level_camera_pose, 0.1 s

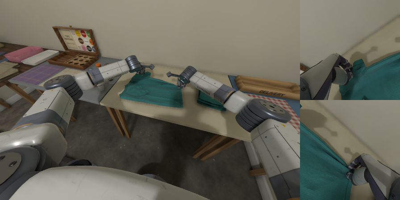R 214 498 573, 1 100 5, 21 -5 98, 0, tips 16 44 122, 20 59 125, 4 58 124, -12 54 121, -28 56 109. L -55 433 648, 4 97 26, -15 26 -95, 0, tips 15 -45 121, 21 -59 125, 4 -57 124, -12 -53 122, -28 -54 110. Base. Camera 513, 0 74 67, 100 0 0
R553624393501600505521495598000t500500500i500500500m500500500r500500500l500500500 L486608412504597526485526405000t500500500i500500500m500500500r500500500l500500500 B500500500

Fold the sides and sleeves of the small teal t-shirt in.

R554624393502600507521493597000t503524487i499483493m500493497 L486608411504596528485528405000t504478488i498519492m500507497
